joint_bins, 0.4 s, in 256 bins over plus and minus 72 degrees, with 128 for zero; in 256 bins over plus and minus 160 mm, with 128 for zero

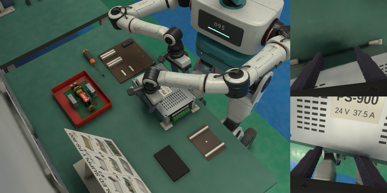R joints 74 41 -79 140 -103 85 -68, 288 -69 56, 6 25 -97, -26 -93 -26, 73. L joints 95 -3 -101 66 -71 69 -130, 470 -131 58, -6 -25 -97, -26 -93 26, 72. Torso joints 301. Base. Camera 1035 475 1267, -40 -43 -81, -65 75 -8

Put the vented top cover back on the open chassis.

127 129 127 128 126 127 128 145 127 128 127 127 127 127 128 143 128 128 128 128
